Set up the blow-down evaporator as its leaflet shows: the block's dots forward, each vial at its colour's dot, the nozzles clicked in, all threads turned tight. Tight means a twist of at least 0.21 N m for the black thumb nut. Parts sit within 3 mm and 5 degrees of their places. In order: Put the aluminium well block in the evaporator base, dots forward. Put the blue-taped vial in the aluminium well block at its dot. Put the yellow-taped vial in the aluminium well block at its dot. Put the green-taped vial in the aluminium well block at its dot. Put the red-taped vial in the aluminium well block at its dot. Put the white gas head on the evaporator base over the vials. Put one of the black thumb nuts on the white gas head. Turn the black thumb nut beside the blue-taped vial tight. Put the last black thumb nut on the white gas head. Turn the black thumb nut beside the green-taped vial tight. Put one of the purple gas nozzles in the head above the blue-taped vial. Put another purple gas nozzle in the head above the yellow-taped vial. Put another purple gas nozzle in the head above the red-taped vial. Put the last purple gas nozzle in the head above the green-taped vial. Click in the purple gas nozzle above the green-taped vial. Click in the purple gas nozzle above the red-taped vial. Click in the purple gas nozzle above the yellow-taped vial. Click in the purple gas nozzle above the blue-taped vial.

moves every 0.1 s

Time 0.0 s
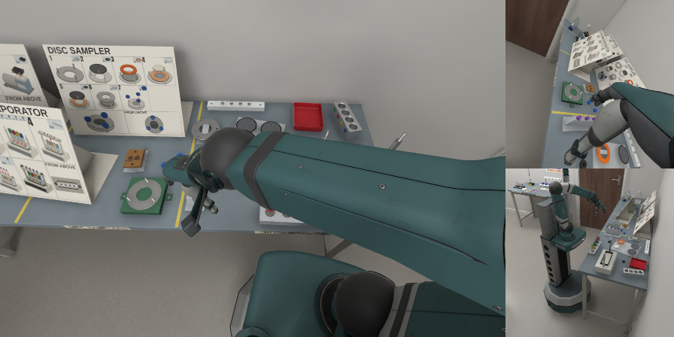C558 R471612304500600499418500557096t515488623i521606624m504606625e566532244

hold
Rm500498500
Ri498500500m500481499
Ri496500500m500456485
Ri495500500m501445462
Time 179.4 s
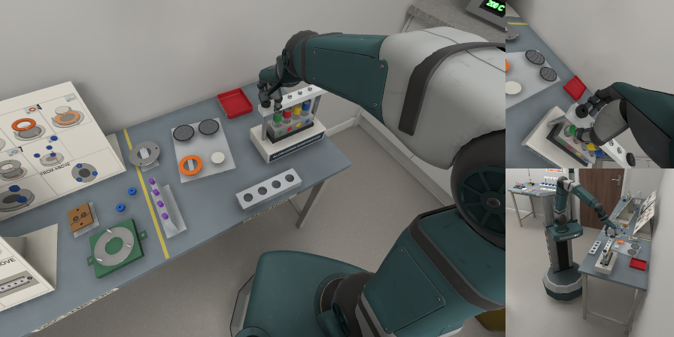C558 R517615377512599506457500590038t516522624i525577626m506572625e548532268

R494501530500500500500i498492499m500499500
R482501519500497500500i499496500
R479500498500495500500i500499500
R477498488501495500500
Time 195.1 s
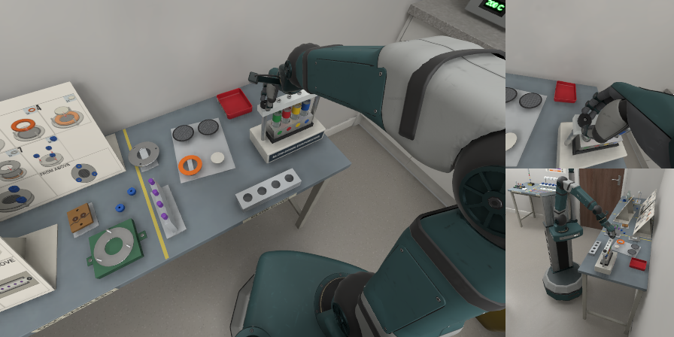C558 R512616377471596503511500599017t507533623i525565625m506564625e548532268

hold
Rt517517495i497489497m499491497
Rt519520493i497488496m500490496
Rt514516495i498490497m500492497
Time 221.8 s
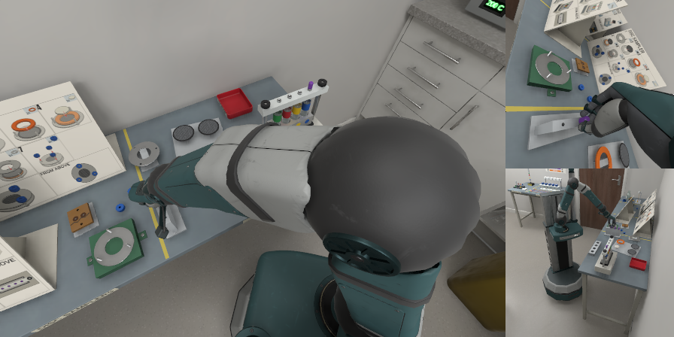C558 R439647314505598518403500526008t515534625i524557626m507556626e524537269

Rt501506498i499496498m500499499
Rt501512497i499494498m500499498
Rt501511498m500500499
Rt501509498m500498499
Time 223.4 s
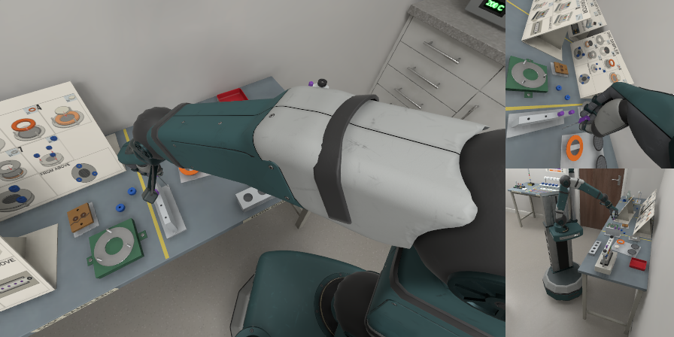C558 R446618324506598517406500535005t514537625i524557626m506556625e538532263

R532481542500512500500t503510497
R535481542500512499500
R538481540500512499500
R540481539500512500500
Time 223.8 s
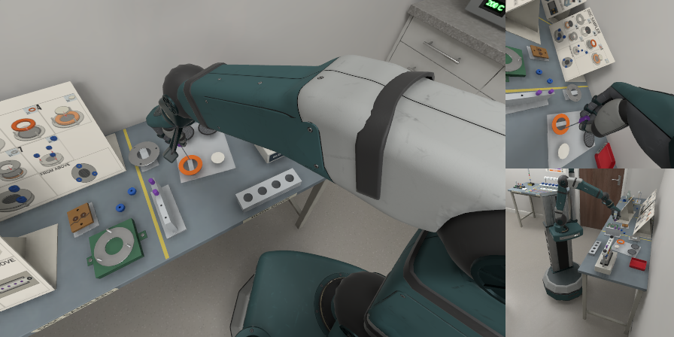C558 R460610340509598515414500551005t514537625i524557626m506556625e543532262

R541481538501512500500
R542481536501512500500
R544481534500512499500
R546480532500512499500
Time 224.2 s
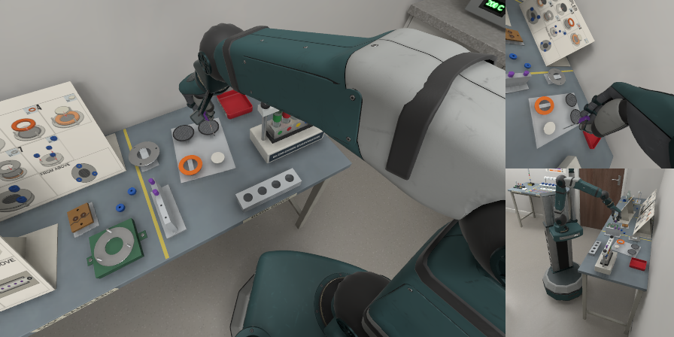C558 R477602354512598514424500565005t514537625i524557626m506556625e546531262

R547481530500512499500
R548481528500512500500
R550481526500512500500
R551481525501512500500
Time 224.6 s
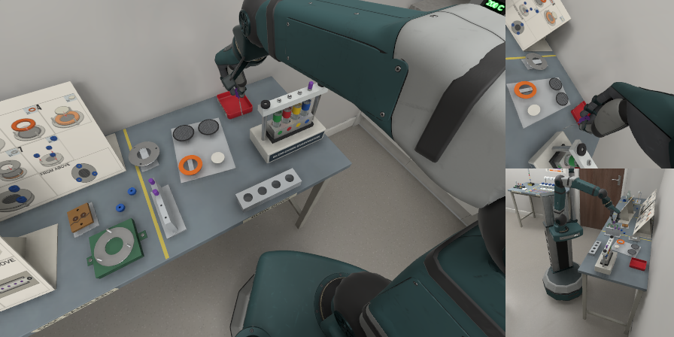C558 R496594365514598511436500577005t514537625i524557626m506556625e549531260

R551485525500512499500
R552488526500512499500
R552494529500512500500
R551499530500512500500
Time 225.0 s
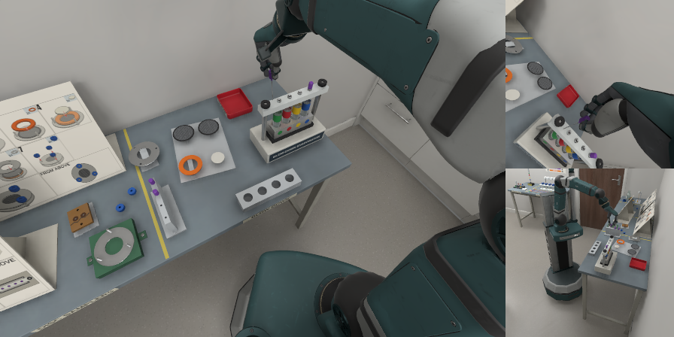C558 R516589376516598508451501587005t514537625i524557626m506556625e550531262

R550504532500512500500
R549509532500511500500i498492497m500498499
R544510528501510500500
R537509523501508500500
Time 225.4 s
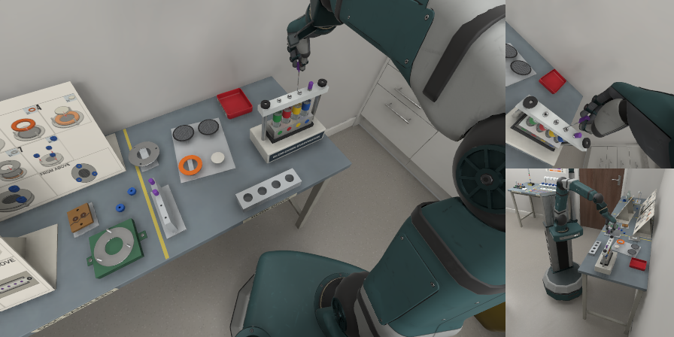C558 R534592388517598506465500594005t514537625i524556626m506556625e550533270

R526506515501505499500
R516504509500502499500
hold
R503501501
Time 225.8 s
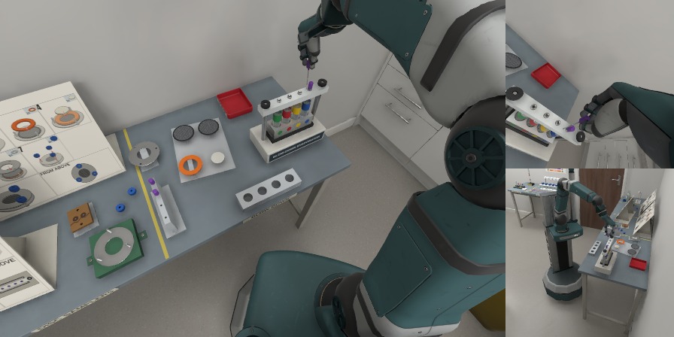C558 R540594391518598505468501595005t514537625i524556626m506556625e551533274

hold
hold
hold
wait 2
R499501500501503502500
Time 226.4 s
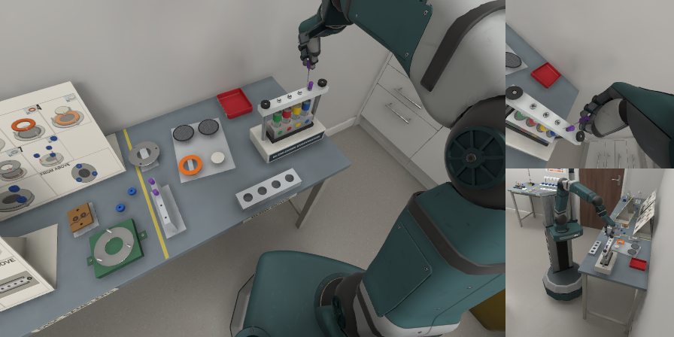C558 R540594391517598505468501595005t514537625i524556626m506556625e551533274

R498502501502506505500
R496502501502508506500
R496503501502508507500
R497505500
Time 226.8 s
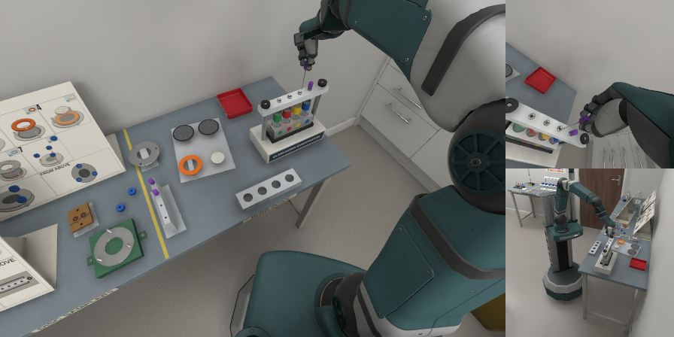C558 R538595391509599506479496598005t514537625i524556626m506556625e551533273

R499508499501502502500
R500508500
R500508500
hold
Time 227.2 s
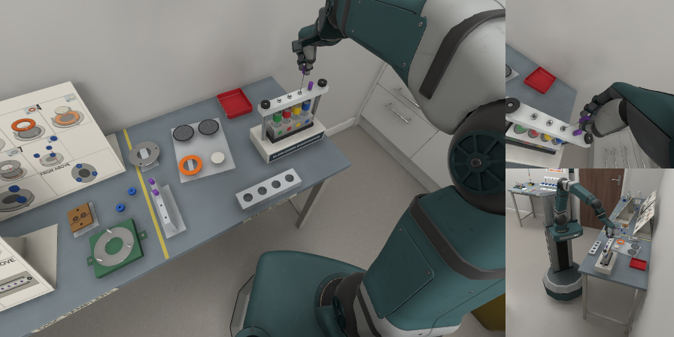C558 R538599391508599507480495598005t514537625i524556626m506556625e551533273

hold
hold
R500500500
Rm500499500
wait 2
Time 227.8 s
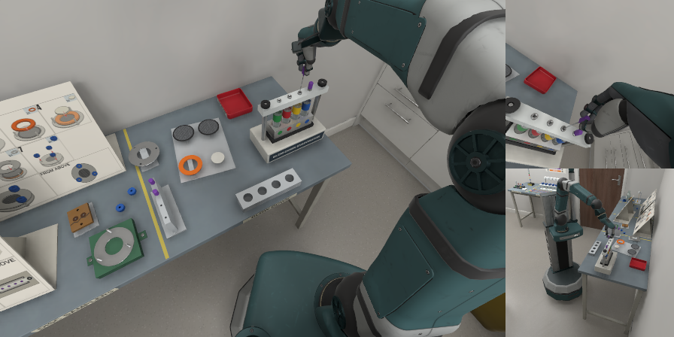C558 R538599391508599507480495598005t514537625i524557626m506556625e551533273

R500506499
R500512499
R500517500
R500520500
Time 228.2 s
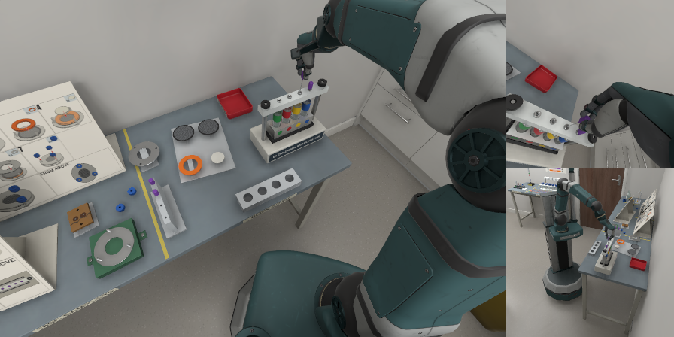C558 R538603391508599507480495598005t514537625i524557626m506556625e551533274

R500522500
R500522500
R500520500
R500516500
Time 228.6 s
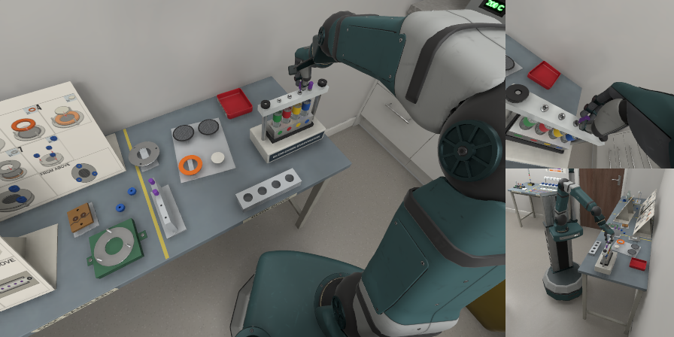C558 R538612391508599507480495598005t514537625i524557626m506556625e551534276

R500509499
hold
hold
hold
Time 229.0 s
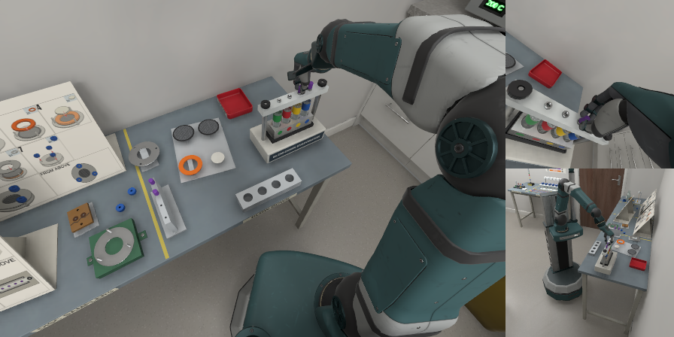C558 R538614391508599507480495598005t514537625i524557626m506556625e551534277

Rt501505499i499496499
Rt500501500i500499500m500499500
Rt500498500i500502500m500502500
Rt500496500i500504500m500505500
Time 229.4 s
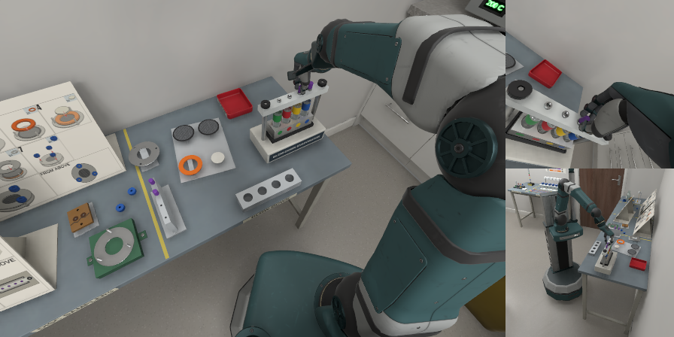C558 R538614391508599507480495598008t514535625i524558626m506557625e551534277

Rt501490499i500511499m500512500
Rt501490499i499512499m500512500
Rt501494499i500507499m500506500
Ri500501500
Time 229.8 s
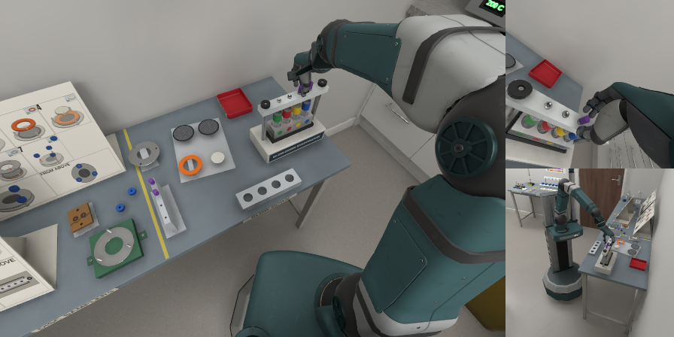C558 R538614391508599507480495598027t515526624i524568626m506568625e551534277

hold
hold
R500495500
R500487500t500500501
R497478499500499500500t500499501i500501500m500501500
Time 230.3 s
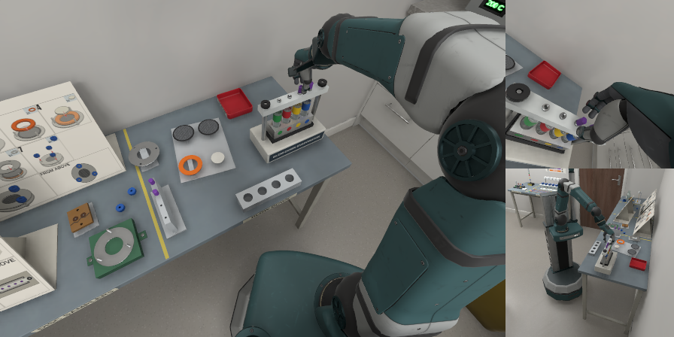C558 R538611391508599507479495598027t515526624i524568626m506568625e551534276

R491471496500498500500
R479473488500495499500
R465484479500491499500
R455493473500488498500
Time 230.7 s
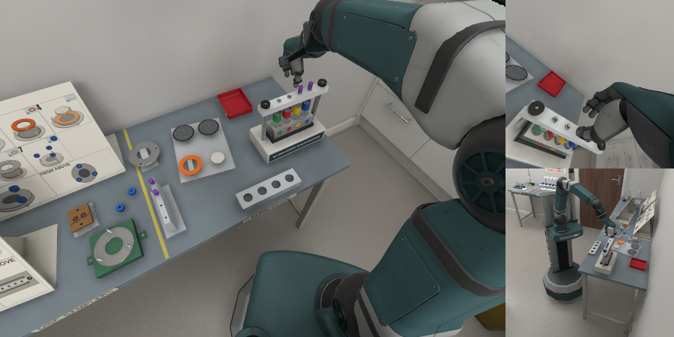C558 R527602385509599508470495595029t515525625i524568626m506569625e550532270

R451498471499487498500
R450503472499486499500
R448508474500486499500
R447513476500486499500
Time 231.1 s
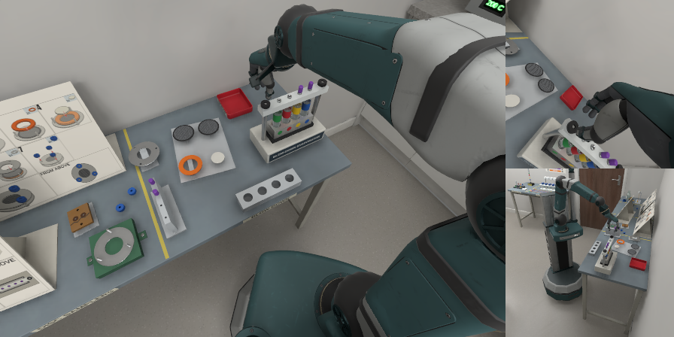C558 R507604374510599510451496587029t515525625i524568626m506569625e549532264

R447517478499487499500
R448521479499487499500
R448522480500487499500
R449523477500487499500
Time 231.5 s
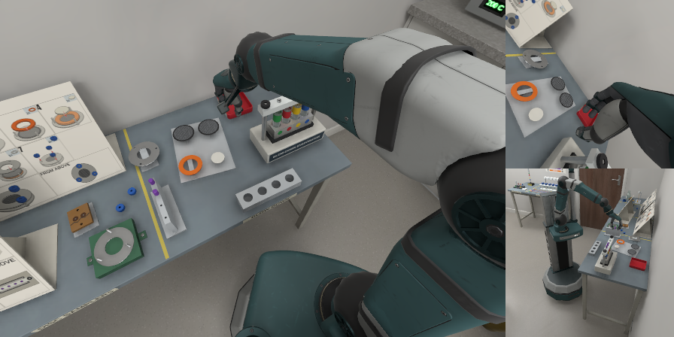C558 R487612366510599511435498576029t515525625i524568626m506569625e545532267

R450523475500487500500
R451523473500487500500
R452522471500487499500
R454522469500487499500
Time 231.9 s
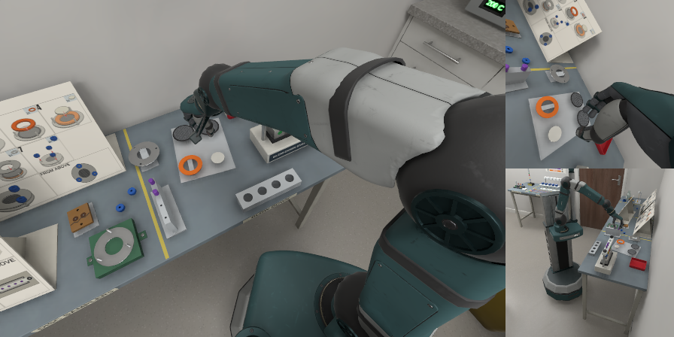C558 R468621355509599513422499563029t515525625i524568626m506569625e540533270

R455522467501487500500
R457523465501487500500
R458522464500487499500
R460522462500488499500
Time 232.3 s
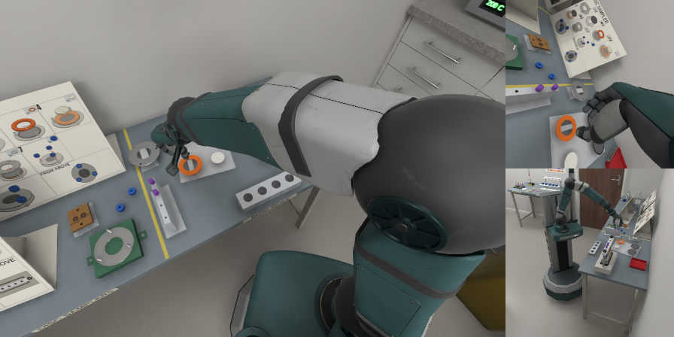C558 R451630341508598516412500547029t515525625i524568626m506569625e533535271

R461521460500488500500
R465520461500488500500
R470517465500490500500
R478513473500492500500
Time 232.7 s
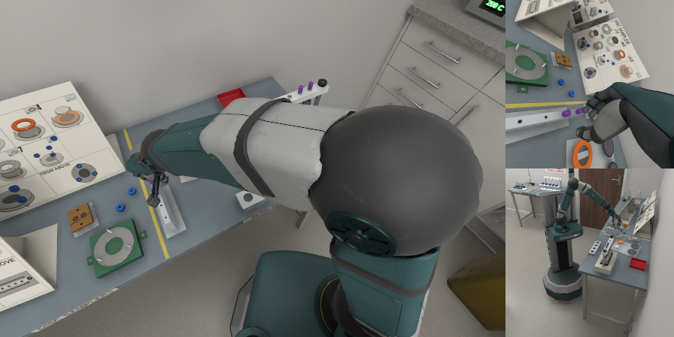C558 R437638326506598517406500533029t515525625i524568626m506569625e526537271

R486508482500495500500
R493504489500497500500
hold
hold
